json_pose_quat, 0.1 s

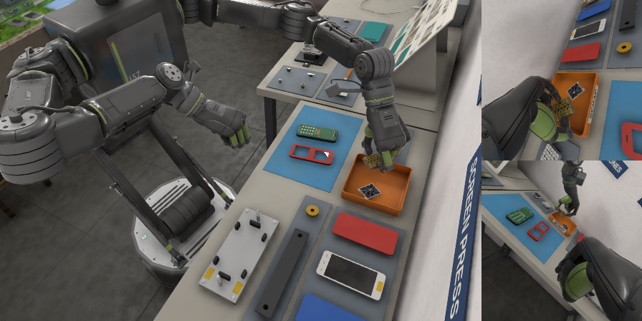R 401 -2 93, 16 8 -98, 89 43 18, 0, tips 21 44 81, 17 48 124, 6 44 75, -10 40 66, -23 39 60. L 671 172 47, 0 -1 -100, -82 58 -1, 20, tips 17 -23 107, 17 -70 108, 6 -45 63, -10 -43 56, -22 -42 51. Base. Camera 822 -403 655, -49 47 -73, 76 65 -9
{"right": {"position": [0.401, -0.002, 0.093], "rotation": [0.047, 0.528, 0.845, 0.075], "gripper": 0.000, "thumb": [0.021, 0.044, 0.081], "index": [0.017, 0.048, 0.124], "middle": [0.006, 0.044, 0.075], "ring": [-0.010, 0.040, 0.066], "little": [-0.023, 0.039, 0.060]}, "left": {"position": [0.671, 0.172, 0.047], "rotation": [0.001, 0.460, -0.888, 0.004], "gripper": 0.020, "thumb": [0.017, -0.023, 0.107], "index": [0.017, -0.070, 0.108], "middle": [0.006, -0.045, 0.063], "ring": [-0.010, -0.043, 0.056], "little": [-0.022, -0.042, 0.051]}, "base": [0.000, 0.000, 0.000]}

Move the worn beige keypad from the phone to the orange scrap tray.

{"right": {"position": [0.401, -0.003, 0.092], "thumb": [0.022, 0.044, 0.080], "index": [0.017, 0.048, 0.125]}, "left": {"position": [0.702, 0.167, 0.028], "rotation": [-0.005, 0.502, -0.865, 0.002], "gripper": 0.005, "thumb": [0.017, -0.029, 0.105], "index": [0.018, -0.063, 0.105], "ring": [-0.010, -0.043, 0.055]}}
